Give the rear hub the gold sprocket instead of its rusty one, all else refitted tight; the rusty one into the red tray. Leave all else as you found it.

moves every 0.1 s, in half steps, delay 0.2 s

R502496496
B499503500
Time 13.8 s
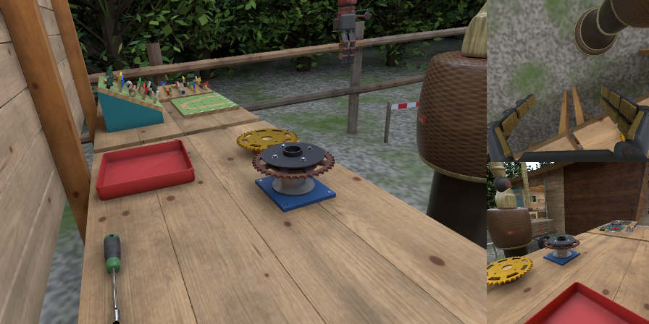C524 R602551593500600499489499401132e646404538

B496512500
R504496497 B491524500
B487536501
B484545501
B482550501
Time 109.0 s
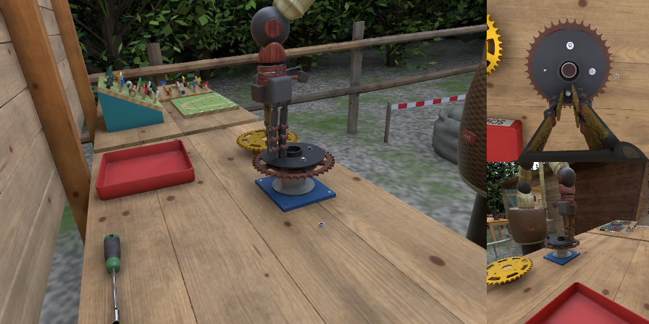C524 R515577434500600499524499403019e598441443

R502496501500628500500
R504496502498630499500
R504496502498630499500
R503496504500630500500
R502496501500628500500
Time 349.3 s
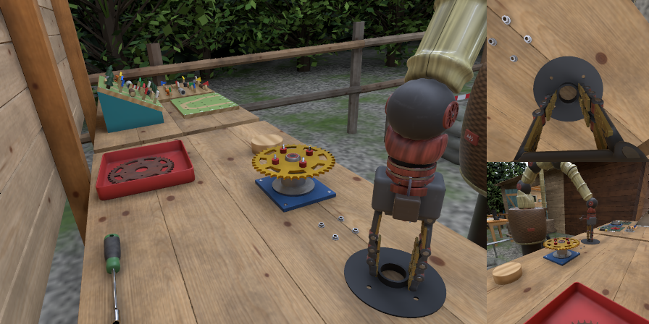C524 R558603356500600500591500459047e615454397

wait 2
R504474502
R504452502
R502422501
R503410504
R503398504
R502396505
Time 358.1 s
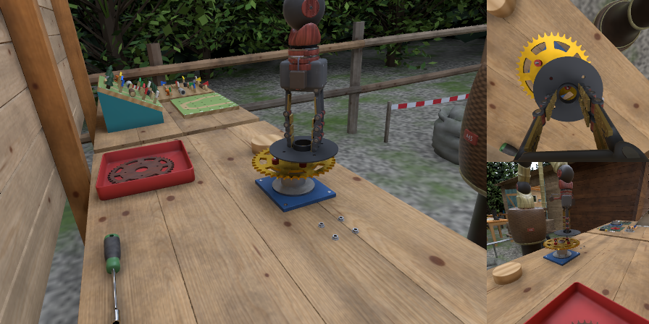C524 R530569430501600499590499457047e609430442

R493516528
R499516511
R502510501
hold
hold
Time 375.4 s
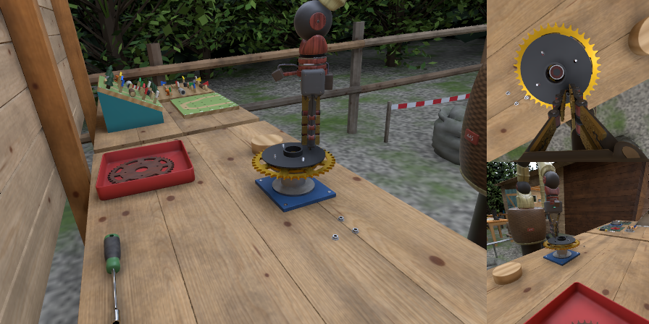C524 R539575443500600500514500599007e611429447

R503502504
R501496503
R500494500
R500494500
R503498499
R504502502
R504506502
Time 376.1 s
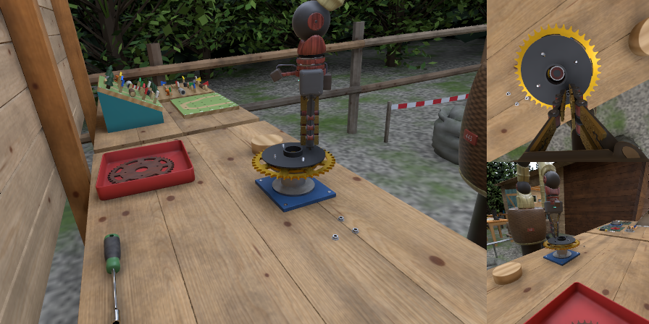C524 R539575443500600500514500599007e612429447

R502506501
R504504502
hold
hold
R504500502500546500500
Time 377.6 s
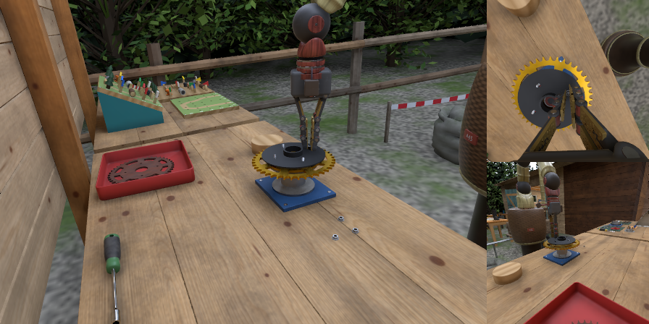C524 R539577443500600500595500468007e611430447

R505498504500622500500
R505498503500622500500
R504498502499614502512
R504498502499574502500
R504498502500532500500
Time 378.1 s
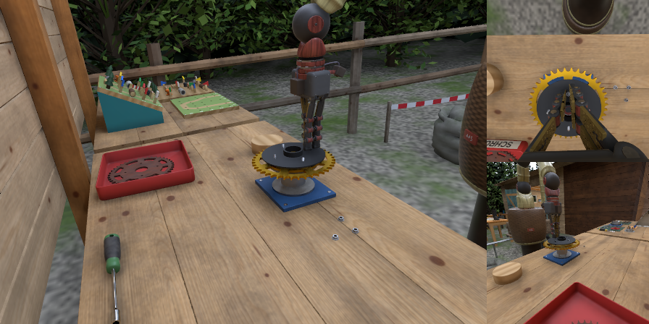C524 R539577443500600500521500402007e611430448

hold
hold
hold
hold
hold
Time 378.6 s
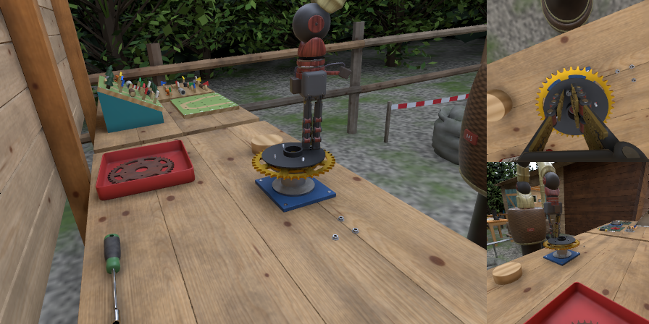C524 R539577443500600500507500400019e611430448

hold
hold
R504498502500492500500
R502498501500452500500
R503498499500410500500
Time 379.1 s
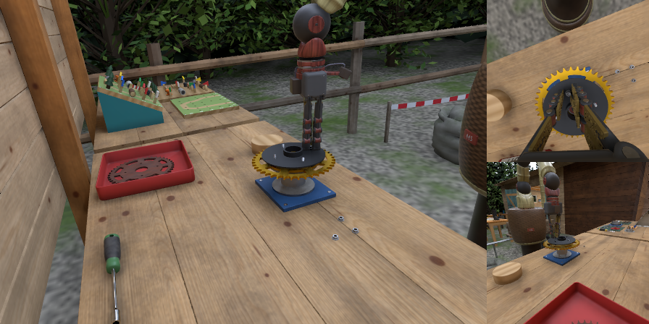C524 R539577443500600500509500400019e611430448

R504498500500384500500
R504498502500378500500
R501496503500378500500
R501494503502380501500
R502496501502380501500
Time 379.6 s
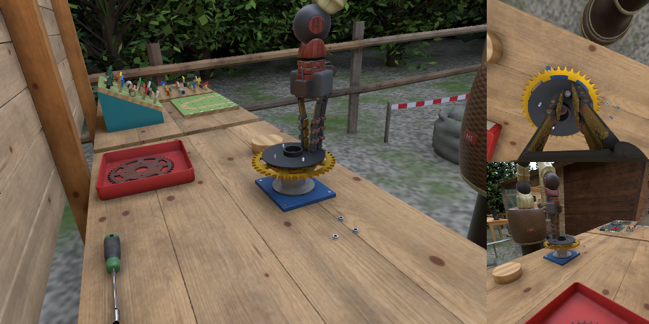C524 R539577443500600499584500446019e611430448

R502496501502378501500
R502496501500378500500
R504496502500378500500
R503496504500380500500
R503498504502380501487
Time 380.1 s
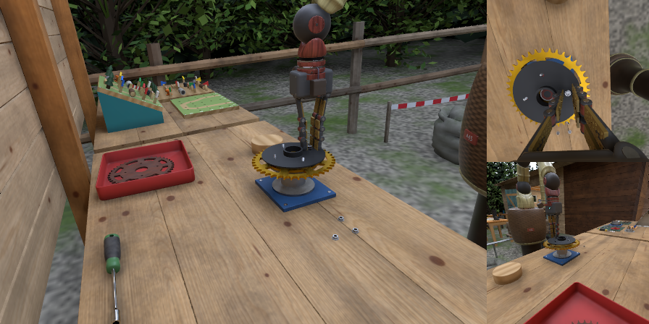C524 R539577443500600500589500546019e611430448

R502496501502378501500
R503498499500386500481
R502496501500424500500
hold
hold
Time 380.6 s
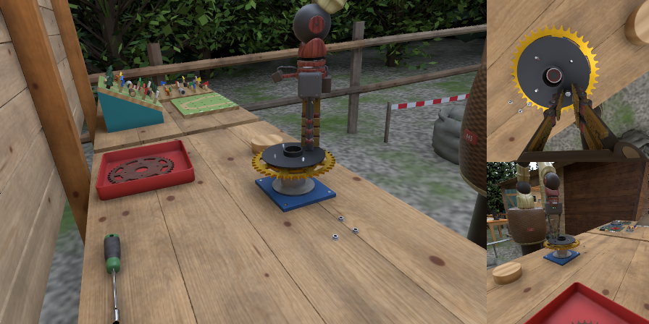C524 R539577443500600500516500599015e611430447

hold
hold
hold
hold
R503498504500546500500
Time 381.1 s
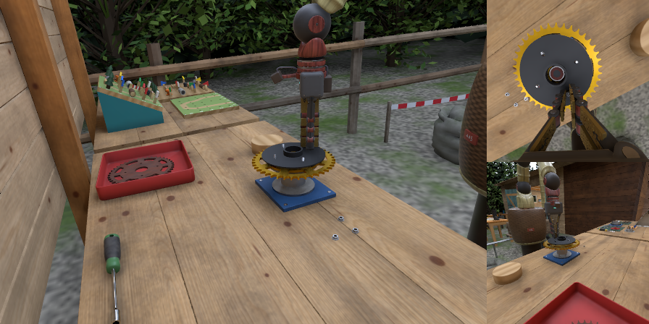C524 R539577443500600500513500599007e611430447

R503498504500594500500
R503498504500620500500
R503498504500622500500
R503498504498624499500
R503498504498624499500
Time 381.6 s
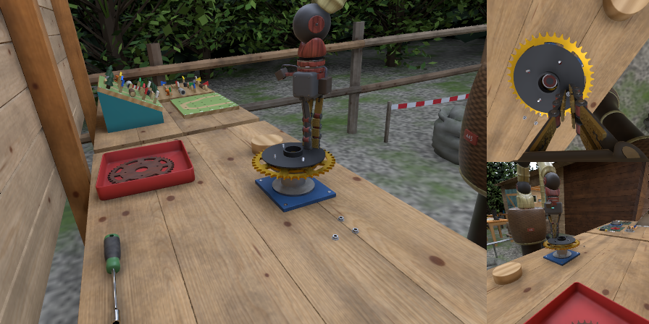C524 R539577443500600500574500567007e611430447

R503498504500624500500
R503498504500622500500
R505498504500622500500
R505498504497622501500
R505498504500622500500
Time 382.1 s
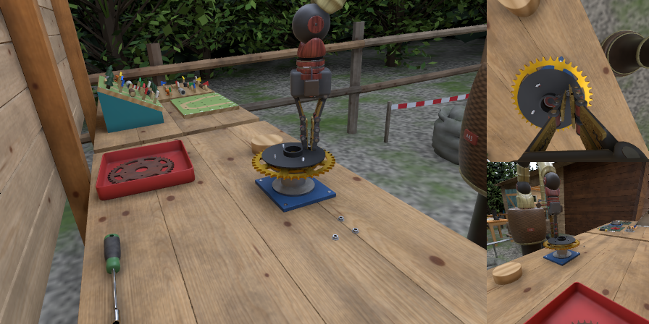C524 R539577443500600500595500468007e611430448

R505498504500622500500
R505498504500620500500
R505498503497614501512
R504498502498574499500
R504498502500532500500
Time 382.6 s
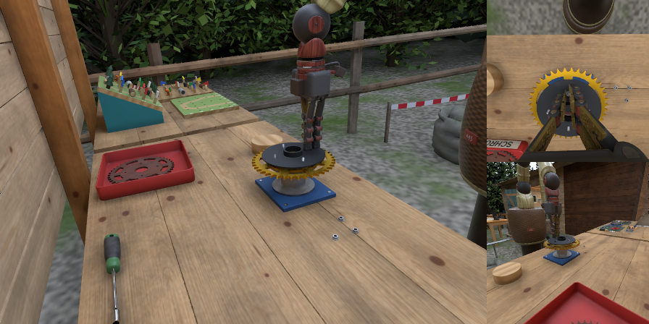C524 R539577443500600500521500402007e611430448

hold
hold
hold
hold
hold
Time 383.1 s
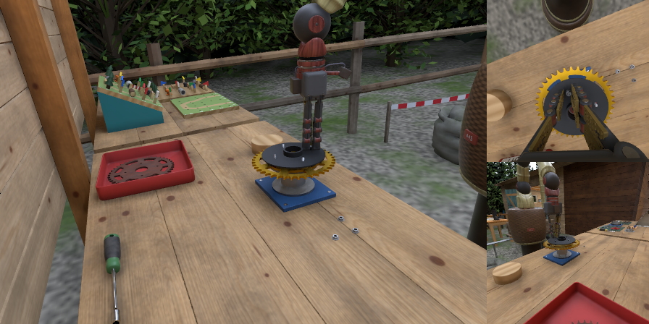C524 R539577443500600500507500400018e611430448

R502498501500492500500
R502498501500452500500
R503498499500408500500
R504498500500384500500
R504498502500380500500
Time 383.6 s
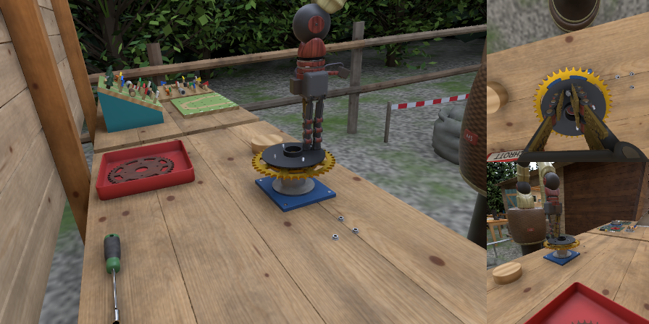C524 R539577443500600500536500407018e611430448

R501496503500380500500
R502496501502378501500
R504496502502378501500
R504496502502378501500
R503496504500380500500
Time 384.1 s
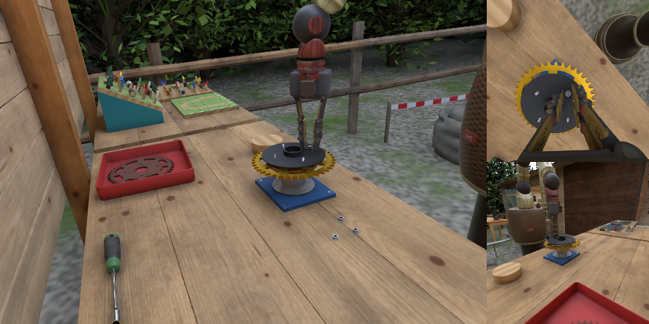C524 R539577443500600500599500485019e611430447

R502496501500380500500
R502496501500378500500
R502496501502378501488
R502496501502378501500
R504496502500386500481
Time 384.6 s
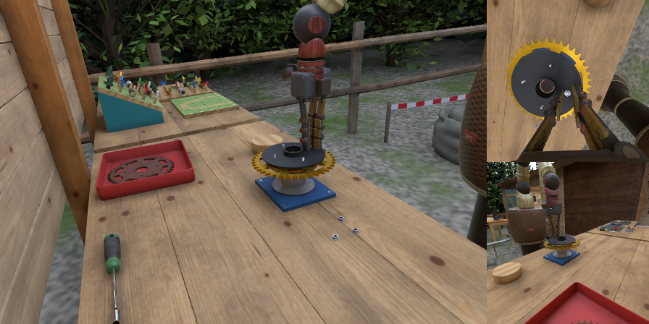C524 R539577443500600500563500578019e611430448

R504496502500426500500
R503498504500468500500
hold
hold
hold
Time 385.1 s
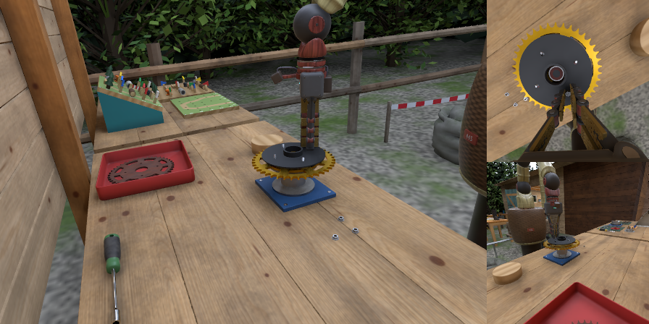C524 R539577443500600500513500599008e611430447

hold
hold
R503498504500548500500
R503498504500594500500
R503498504500622500500
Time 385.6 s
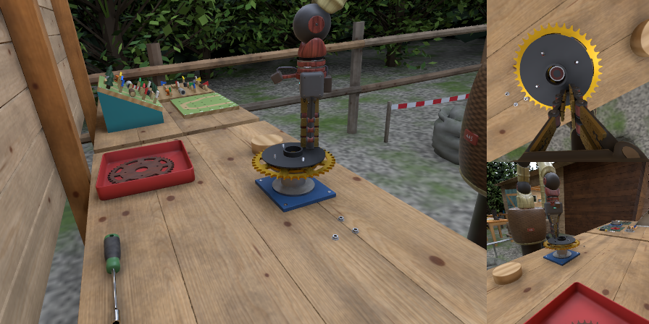C524 R539577443500600499522501598007e611430448

R503498504500624500500
R503498504498624499500
R503498504498624499500
R503498504500622500500
R503498504500622500500
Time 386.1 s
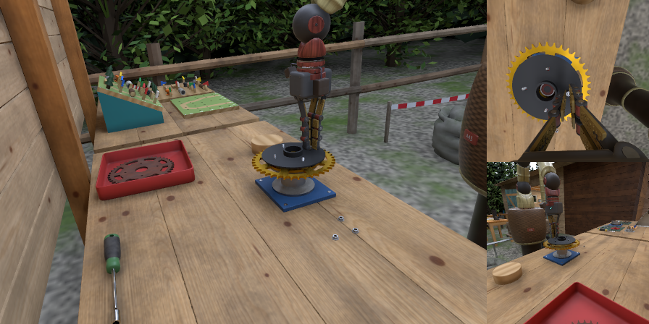C524 R539577443500600499595500530007e610430448

R505498504500622500500
R505498504497622501500
R505498504498622499500
R505498504498622499500
R505498504500620500500
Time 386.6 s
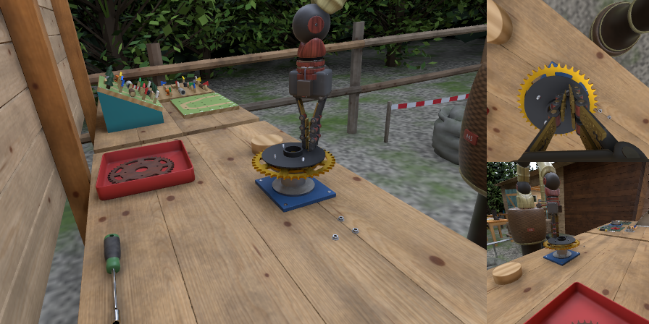C524 R539577443500600499574500432007e611430448

R505498503500612500512
R504498502500574500500
R504498502500532500500
R504498502500506500500
hold
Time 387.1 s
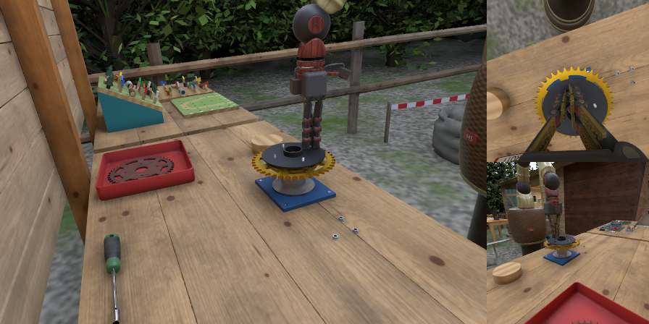C524 R539577443500600500508500400007e611430448

hold
hold
hold
R502498501500492500500
R502498501500452500500
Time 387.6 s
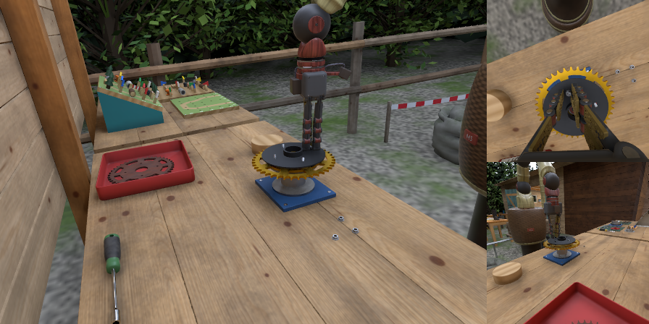C524 R539577443500600500507500400018e611430448

R503498499500410500500
R504498500500384500500
R504498502500378500500
R501496503502378501500
R501496503502380501500
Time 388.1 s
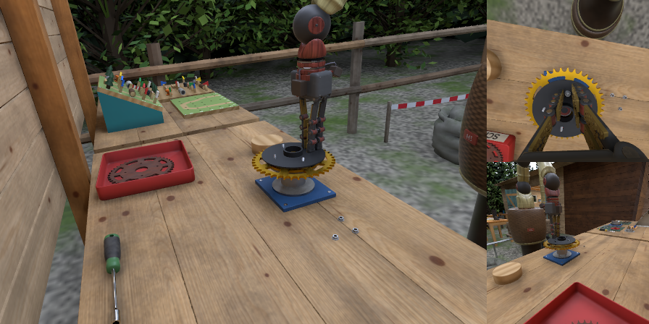C524 R539577443500600500571500430019e610430448

R502496501500380500500
R504496502500378500500
R504496502500378500500
R504496502502378501500
R502496501502380501500
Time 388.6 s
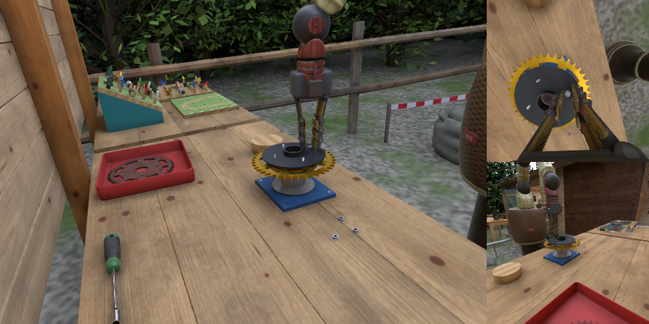C524 R539577443500600500596500526019e610430448

R502496501500380500488
R502496501500378500500
R501496503500386500481
R504498502500426500500
R504496502500468500500
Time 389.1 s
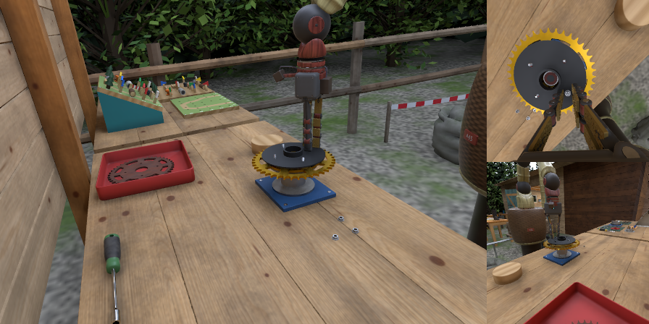C524 R539577443500600500536500593017e610430448

hold
hold
hold
hold
hold
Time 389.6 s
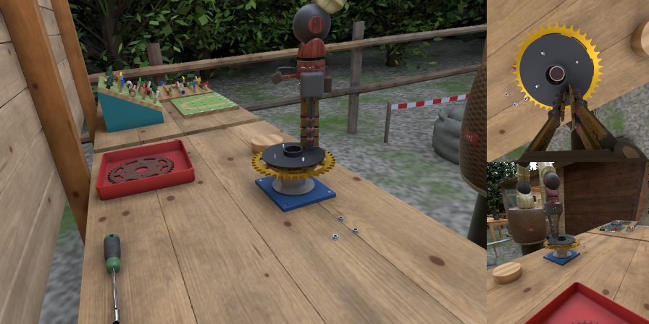C524 R539577443500600500513500599007e611430447

R503498504500548500500
R503498504500596500500
R503498504500622500500
R503498504500624500500
R503498504500624500500
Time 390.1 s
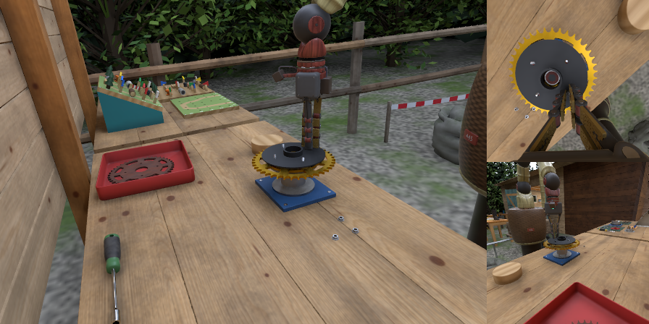C524 R539577443500600500559500581007e610430447

R503498504498624499500
R503498504498622499500
R503498504498620499500
R503498504500620500500
R505498504500622500500
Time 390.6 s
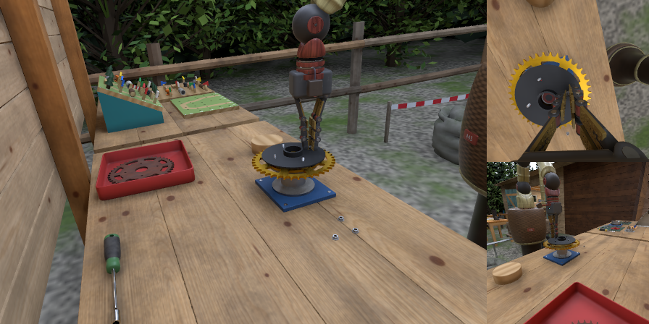C524 R538577443500600500600500499007e610430448

R505498504500622500500
R505498504499622502500
R505498504499620502500
R505498503497614501512
R504498502498576499500
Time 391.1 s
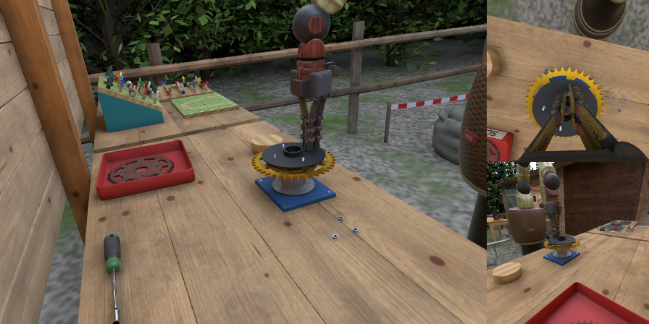C524 R539577443499600500540500408007e611430448

hold
hold
hold
hold
hold
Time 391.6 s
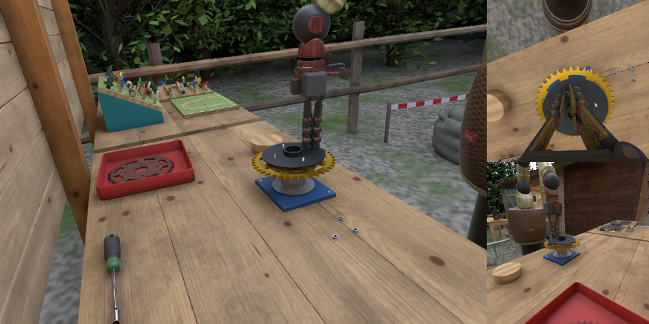C524 R539577443500600500507500400016e610430448

hold
hold
hold
R504498502500492500500
R502498501500454500500
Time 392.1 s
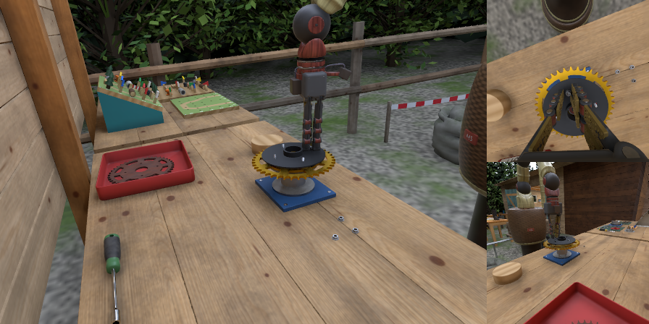C524 R539577443500600500508500400018e610430448

R503498499500410500500
R504498500500384500500
R504498502502378501500
R501496503502380501500
R502496501502380501500
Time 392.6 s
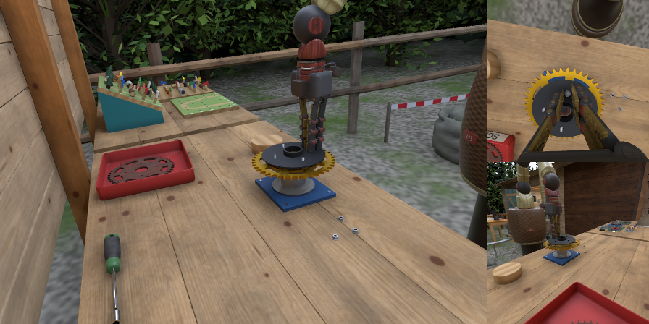C524 R539577443500600500571500430019e610430448

R502496501500378500500
R502496501500378500500
R501496503500378500500
R503496504502380501500
R504496502502380501500
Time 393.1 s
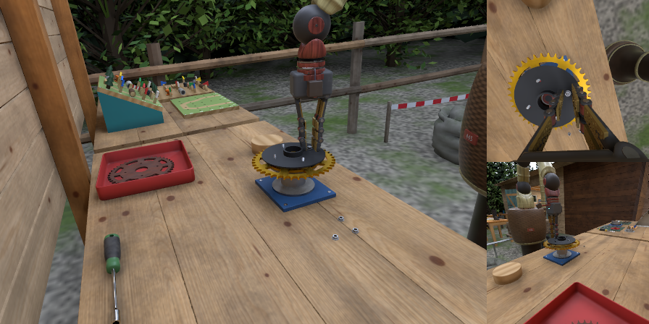C524 R539577443500600500596500526019e610430448

R504496502502378501488
R502496501500378500500
R501496503500386500481
R502496501500426500500
R504498502500468500500
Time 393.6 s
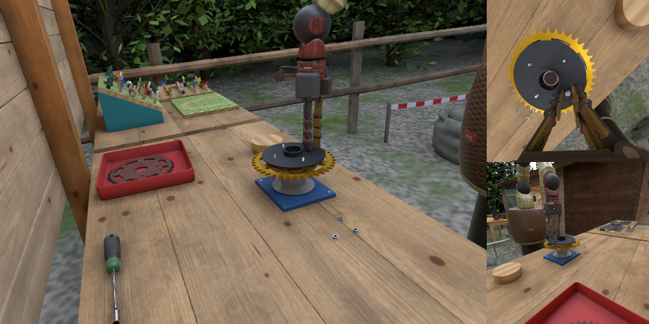C524 R539577443500600500536500593019e610430447

hold
hold
hold
hold
hold
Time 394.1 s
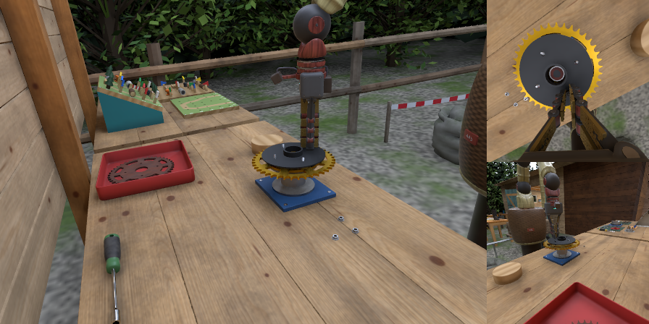C524 R539577443500600499513501599007e610430448

R503498504500548500500
R503498504500594500500
R501498503500620500500
R503498504500622500500
R503498504500624500500
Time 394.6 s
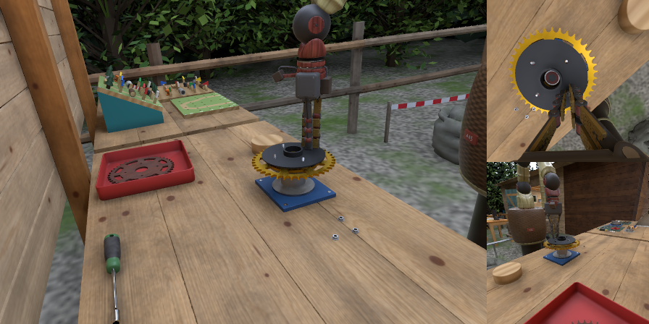C524 R539577443500600500559500581007e610430447

R503498504500624500500
R503498504498622499500
R503498504497622501500
R503498504499622502500
R503498504500622500500
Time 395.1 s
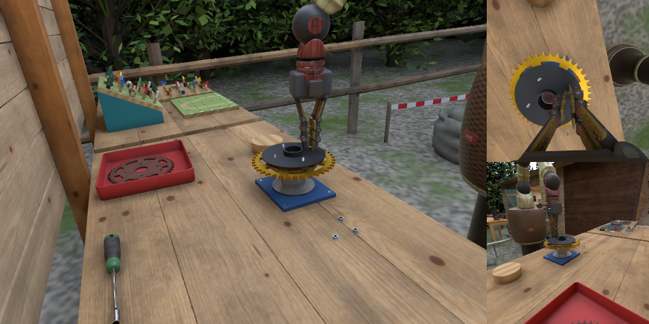C524 R539577443500600499599500489007e610430448

R503498504498620499500
R503498504498620499500
R505498504500622500500
R504498502500614500512
R504498502499574502500
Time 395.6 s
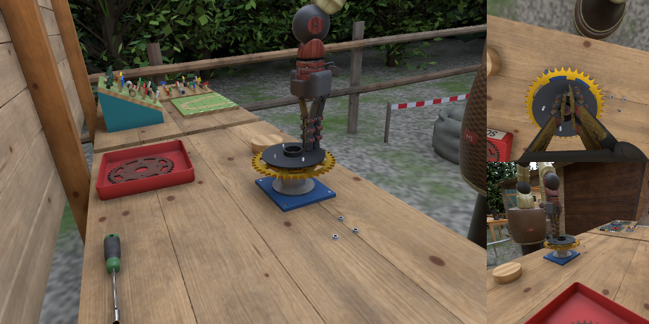C524 R539577443500600500540500408007e610430448

R504498502499532502500
hold
Re496518500
hold
hold
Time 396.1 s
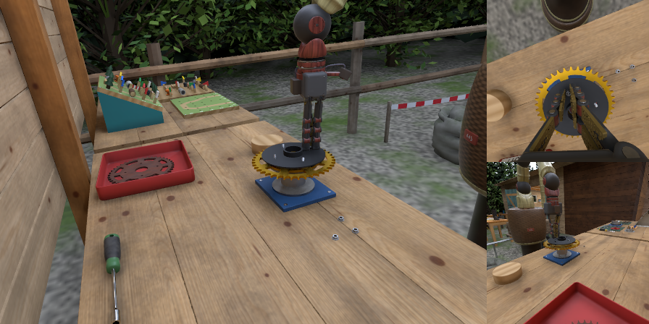C524 R539577443500600500507500400018e611430448

hold
R502496501500492500500
R502496501500452500500
R502496501500410500500
R502496501500384500500
R504496502500380500500
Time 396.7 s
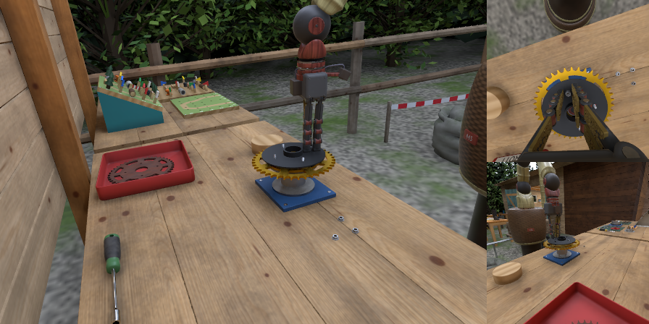C524 R539577443500600500527500404019e611430448

R504496502502380501500
R504496502502380501500
R502496501500378500500
R502496501500378500500
R501498503500378500500
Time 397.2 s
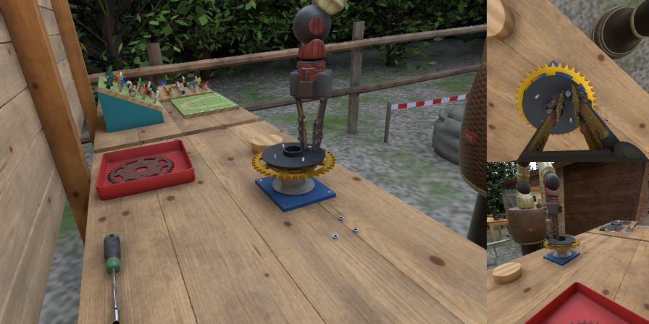C524 R539577443500600500597500474019e611430447

R504498502502378501500
R504496502502378501500
R504496502502380501488
R504496502500380500500
R502496501500386500481
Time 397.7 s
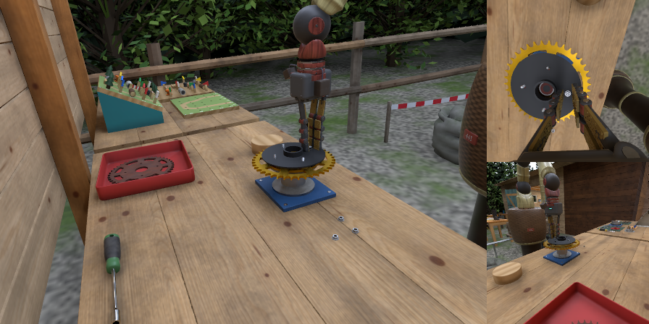C524 R539577443500600500570500571019e611430447

R501496503500424500500
hold
hold
hold
hold
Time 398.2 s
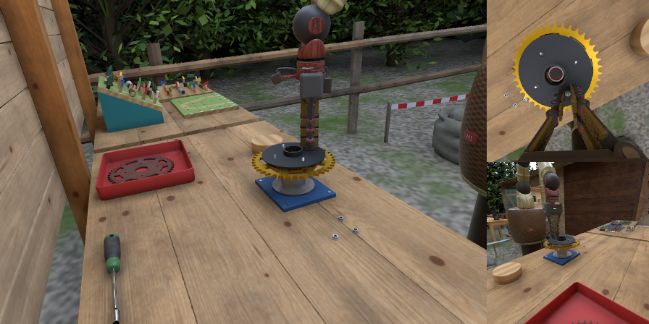C524 R539577443500600500513500599009e611430447

hold
hold
R503498504500546500500
R503498504500594500500
R501498503500620500500
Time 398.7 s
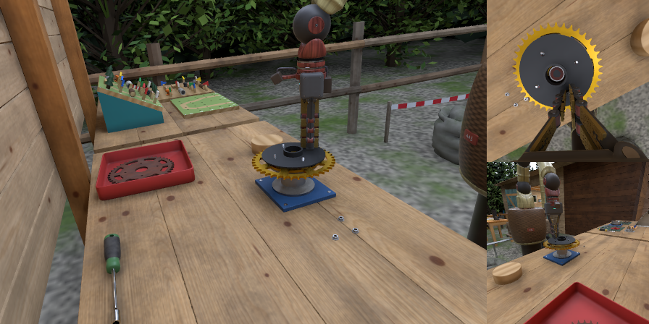C524 R539577443500600499515501599007e611430448

R503498504500624500500
R503498504500624500500
R503498504500622500500
R503498504498622499500
R503498504498622499500
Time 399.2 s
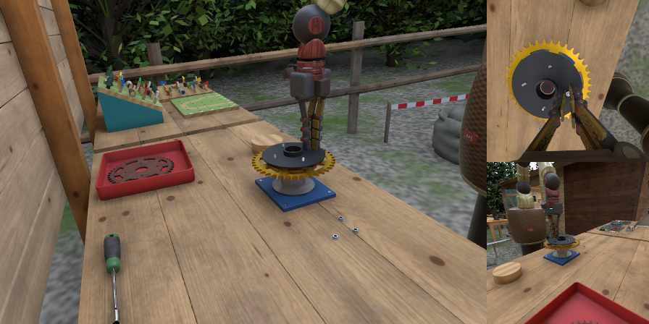C524 R539577443500600500592500540007e610430447

R503498504500622500500
R503498504500620500500
R503498504499620502500
R505498504499622502500
R505498504499622502500
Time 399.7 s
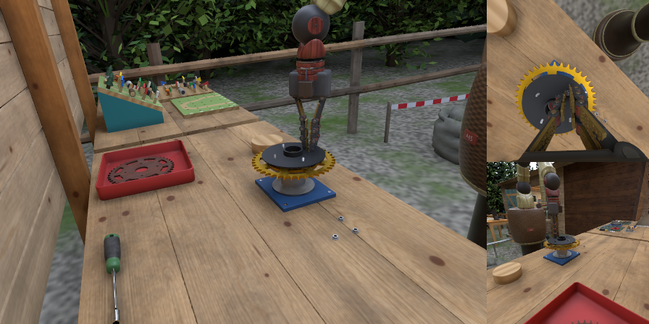C524 R539577443500600500581500441007e610430448

R504498502498614499512
R504498502498574499500
R504498502500532500500
hold
hold
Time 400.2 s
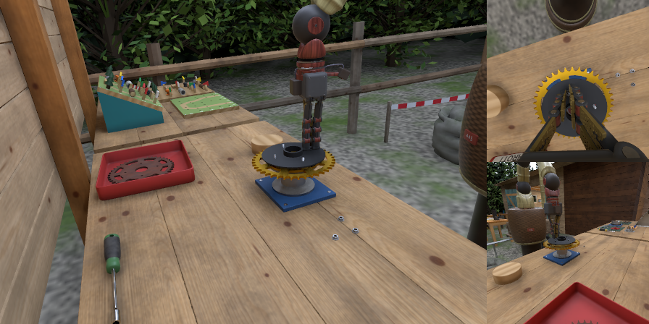C524 R539577443500600500508500400007e610430448

hold
hold
hold
hold
hold
